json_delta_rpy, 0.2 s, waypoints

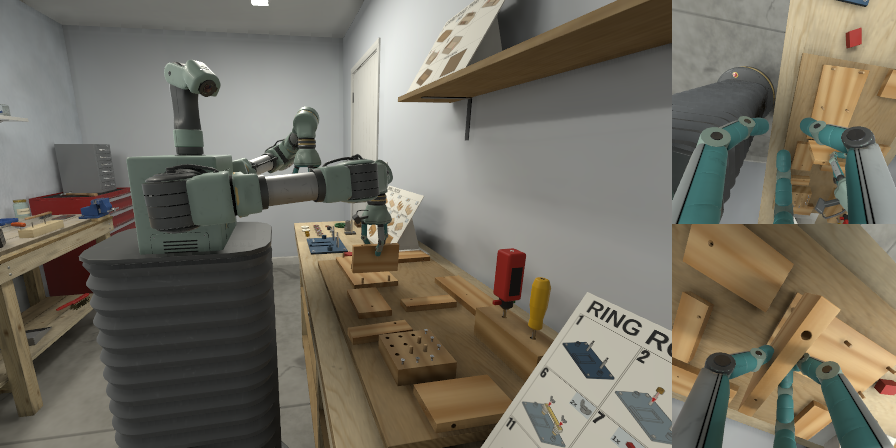R 529 105 147, 0 0 -100, -5 100 0, 10, tips 0 -21 146, 2 7 145, -9 7 143. L 335 271 315, 0 0 -100, 78 63 0, 42, tips 0 29 146, 24 -14 146, -25 -15 147. Base. Camera 229 -854 462, 17 96 -22, 98 -18 -1

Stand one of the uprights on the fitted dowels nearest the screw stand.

{"right": {"position": {"x": 0.5, "y": -0.1, "z": 0.7}, "rotation": {"roll": -0.1, "pitch": 0.1, "yaw": 16.5}, "grip": 0.06, "thumb": {"thumb_x": -1.0, "thumb_y": 25.9, "thumb_z": -14.0}, "index": {"index_x": -16.1, "index_y": -22.1, "index_z": -17.1}, "middle": {"middle_x": 19.0, "middle_y": -13.0, "middle_z": -14.2}}, "left": {"position": {"x": 0.0, "y": 0.6, "z": -0.2}, "rotation": {"roll": 0.0, "pitch": 0.1, "yaw": 0.0}, "grip": 0.30, "index": {"index_x": -0.5, "index_y": 0.1, "index_z": 0.2}, "middle": {"middle_x": -0.1, "middle_y": 0.1, "middle_z": -0.1}}, "base": {"forward": 0.0, "left": 0.1, "turn_left": 0.0}}
